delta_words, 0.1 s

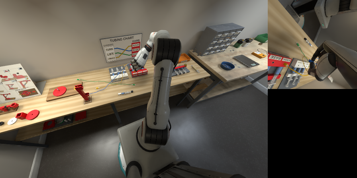R -6 552 671, -65 70 31, -16 27 -95, 0, tips 24 52 154, 26 79 156, 9 64 89, -14 61 79, -31 59 72. Base. Camera 1589, 0 81 59, 100 0 0

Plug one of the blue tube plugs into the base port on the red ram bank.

R right 31 up 1 away 24 tipnear 1 cw 5 tipleft 8t503514494i502487493m500500500r500500500l501500500 B500500500
